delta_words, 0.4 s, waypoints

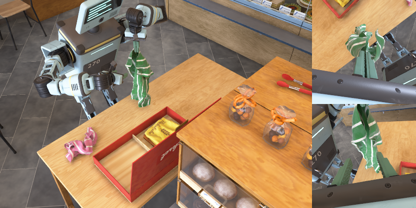R -215 1030 1314, 34 42 84, 93 1 -37, 56. L -129 968 1451, -1 100 0, -99 -1 17, 2. Base. Camera 1433, -1 69 72, 100 2 0

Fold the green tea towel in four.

R right 5 up 14 near 5 ccw 4 L left 6 up 1 near 5 cw 4 close 1 B500500500
